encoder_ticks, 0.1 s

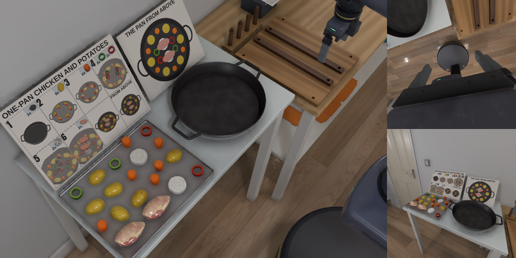R joints 16 17 80 0 83 -16, 451 -111 1167, 0 0 -100, 0 -100 0, 110. Torso joints 548. Base. Camera 154 839 2072, 37 -42 -83, -74 -67 1
2225,2239,2960,2048,2992,1871,110,548,0,0,2048

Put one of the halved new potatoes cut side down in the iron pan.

2224,2241,2959,2048,2992,1872,110,548,17,20,2049
